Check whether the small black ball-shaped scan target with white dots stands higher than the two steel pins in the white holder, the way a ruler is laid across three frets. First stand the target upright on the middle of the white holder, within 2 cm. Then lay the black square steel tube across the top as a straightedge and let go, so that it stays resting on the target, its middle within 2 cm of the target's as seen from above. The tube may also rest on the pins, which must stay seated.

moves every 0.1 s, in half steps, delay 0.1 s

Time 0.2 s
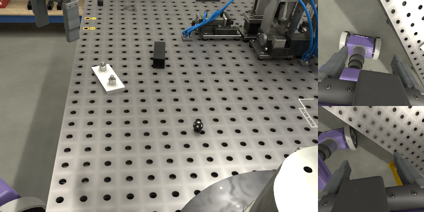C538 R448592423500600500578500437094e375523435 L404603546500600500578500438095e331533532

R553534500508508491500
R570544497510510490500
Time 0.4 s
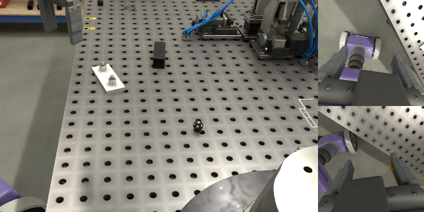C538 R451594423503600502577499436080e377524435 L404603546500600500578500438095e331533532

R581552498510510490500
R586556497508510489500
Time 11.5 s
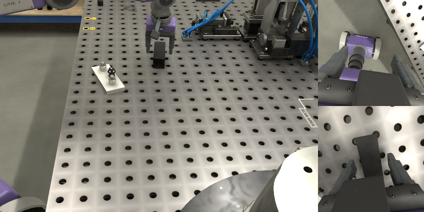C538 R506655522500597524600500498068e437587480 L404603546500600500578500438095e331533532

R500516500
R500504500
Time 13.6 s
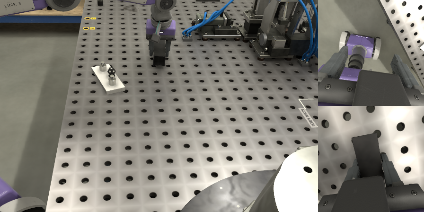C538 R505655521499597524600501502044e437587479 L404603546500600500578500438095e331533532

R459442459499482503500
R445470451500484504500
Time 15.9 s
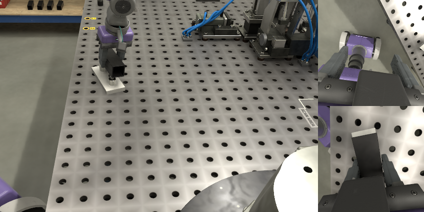C538 R467648486482597518589509545044e421547453 L404603546500600500578500438095e331533532

hold
hold
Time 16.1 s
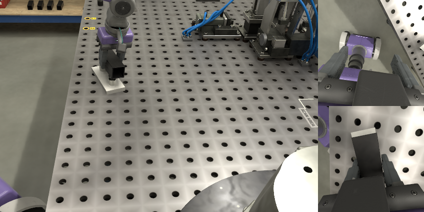C538 R467649485482597518589509545044e422547453 L404603546500600500578500438095e331533532

hold
R500500500500500500523
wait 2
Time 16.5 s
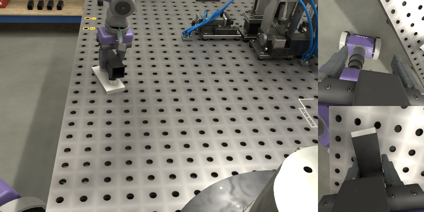C538 R467649485482597518589509545044e422547453 L404603546500600500578500438095e331533532

hold
hold
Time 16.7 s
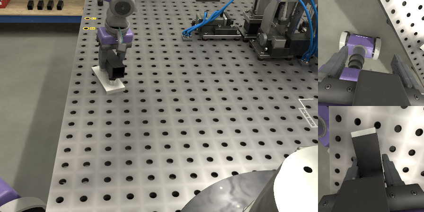C538 R467649485482597518589508545054e422547453 L404603546500600500578500438095e331533532

hold
R500498500
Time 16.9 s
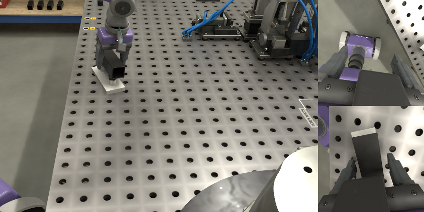C538 R467649485482597518589509545067e422547453 L404603546500600500578500438095e331533532

R502480499
R504458495
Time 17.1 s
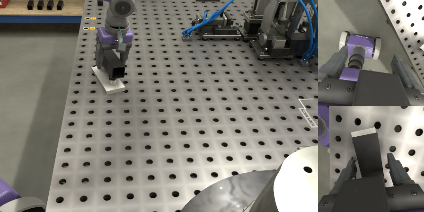C538 R467648485482597518589509544067e422547453 L404603546500600500578500438095e331533532

R508440491
R510430490
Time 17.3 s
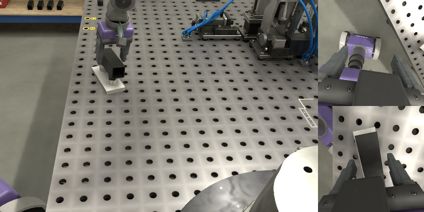C538 R468642485482597518589509544067e420545452 L404603546500600500578500438095e331533532

R511424491
R509426492
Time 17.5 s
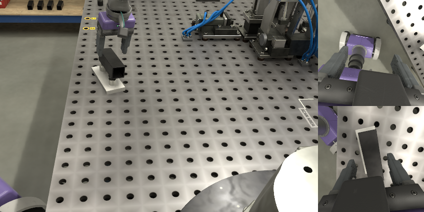C538 R469634483482597518589508544067e418543451 L404603546500600500578500438095e331533532

R508440491
R507454492
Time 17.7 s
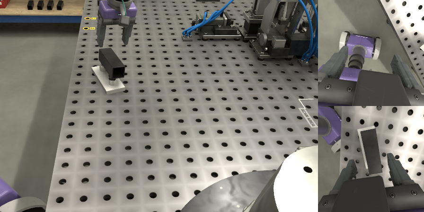C538 R470626483482597518589508545067e415541450 L404603546500600500578500438095e331533532

R503476496
hold
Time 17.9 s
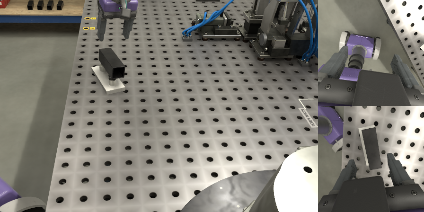C538 R470622482482597518589508545067e414540450 L404603546500600500578500438095e331533532

R500500500
hold
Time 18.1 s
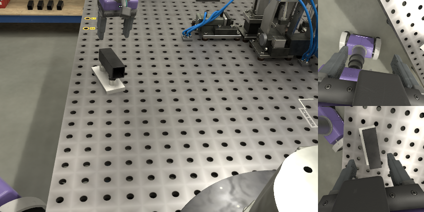C538 R470622482482597518589509545067e414540450 L404603546500600500578500438095e331533532

hold
hold
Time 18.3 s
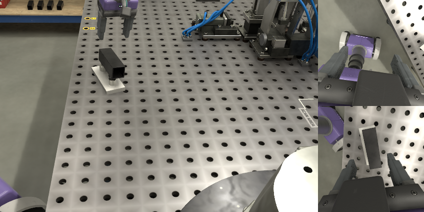C538 R470622482482597518589509545067e414540450 L404603546500600500578500438095e331533532

hold
hold
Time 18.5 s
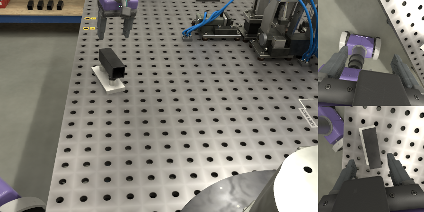C538 R470622482482597518589509545067e414540450 L404603546500600500578500438095e331533532

hold
hold
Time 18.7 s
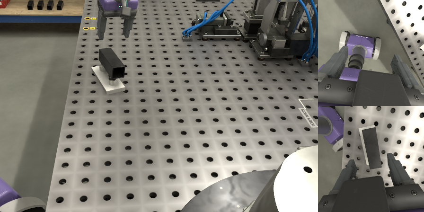C538 R470622482482597518589509545067e414540450 L404603546500600500578500438095e331533532

done
